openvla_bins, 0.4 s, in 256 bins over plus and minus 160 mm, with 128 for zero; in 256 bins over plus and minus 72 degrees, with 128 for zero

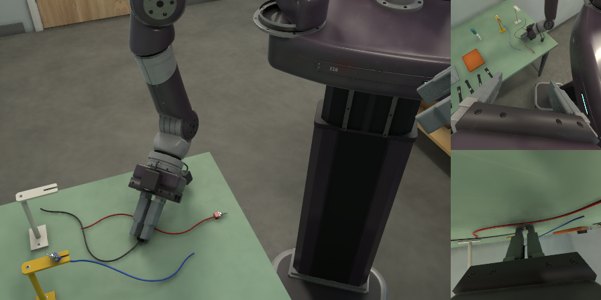R -160 156 912, -30 94 -17, 92 25 -29, 12. L 282 -61 659, -67 49 55, 35 -45 82, 94. Camera 1638, 0 -75 -66

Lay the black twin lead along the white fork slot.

127 121 123 129 128 131 0 128 128 128 128 128 128 255
